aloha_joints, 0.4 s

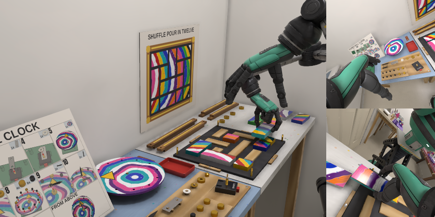R joints 91 64 -98 108 116 -97 -119, 340 -250 68, 0 -1 -100, -95 31 0, 45, tips 15 16 124, 24 76 125, 7 76 125, -10 41 57, -22 41 52. L joints 41 79 8 132 85 -101 40, 377 309 337, 0 0 -100, -100 0 0, 96, tips 15 12 123, 21 -106 124, 4 -106 125, -13 -107 122, -28 -104 102. Torso joints 251. Base. Camera 364 1119 574, 26 -91 -32, -96 -28 1
[0.712, 1.383, 0.141, 2.298, 1.486, -1.763, 0.699, 1.00, 0.015, 0.012, 0.123, 0.021, -0.106, 0.124, 0.004, -0.106, 0.125, -0.013, -0.107, 0.122, -0.028, -0.104, 0.102, 1.590, 1.123, -1.706, 1.889, 2.026, -1.689, -2.069, 0.47, 0.015, 0.016, 0.124, 0.024, 0.076, 0.125, 0.007, 0.076, 0.125, -0.010, 0.041, 0.057, -0.022, 0.041, 0.052, 0.251, 0.000, 0.000, 0.000]

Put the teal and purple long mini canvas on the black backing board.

[0.713, 1.383, 0.144, 2.298, 1.489, -1.765, 0.700, 1.00, 0.015, 0.012, 0.123, 0.021, -0.106, 0.124, 0.004, -0.106, 0.125, -0.013, -0.107, 0.122, -0.028, -0.104, 0.102, 1.599, 0.728, -1.701, 1.567, 2.082, -1.657, -2.018, 0.32, 0.016, 0.030, 0.122, 0.023, 0.069, 0.124, 0.006, 0.069, 0.123, -0.010, 0.042, 0.056, -0.022, 0.042, 0.051, 0.251, 0.000, 0.000, 0.000]
